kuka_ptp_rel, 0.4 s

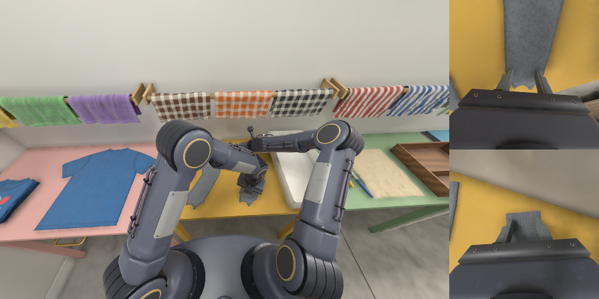R joints 14 54 16 90 -115 4 70, 661 -141 22, 63 33 -70, 46 -89 0, 46. L joints -46 59 2 93 -22 45 37, 359 -134 20, 0 0 -100, -47 -88 0, 46. Torso joints 480. Base. Head -3 49. Camera 51 -6 691, 66 -3 -75, -5 -100 0

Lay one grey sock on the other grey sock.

R: PTP_REL {A1 -0.01, A2 0.45, A3 0.14, A4 -0.37, A5 -0.06, A6 0.16, A7 -0.06}
L: PTP_REL {A1 0.05, A2 0.44, A3 -0.13, A4 0.07, A5 -0.10, A6 -0.53, A7 0.06}
